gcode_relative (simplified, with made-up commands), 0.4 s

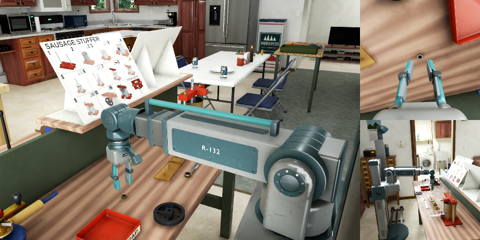R 570 -87 61, 0 0 -100, 33 94 0, 33. Base. Camera 48 573 603, 40 -84 -37, -90 -43 0

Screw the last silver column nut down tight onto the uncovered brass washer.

G91 G1 X-0.1 Y0.3 Z-15.2 A0.0 B0.0 C-2.0 S32.7
